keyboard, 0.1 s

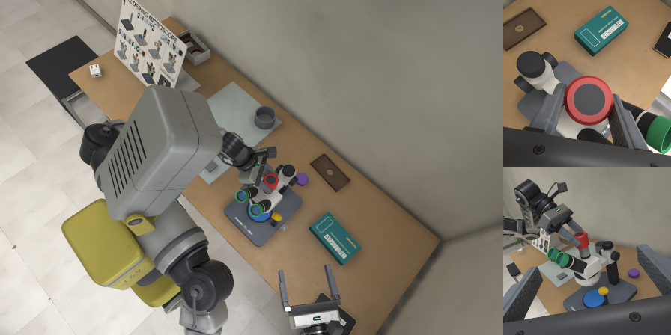R 191 810 98, -13 7 99, 99 1 12, 110. L 120 886 376, 61 78 -15, -27 2 -96, 47. Base. Camera 1170, 6 90 43, 100 -7 0

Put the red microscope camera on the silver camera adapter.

L> z17
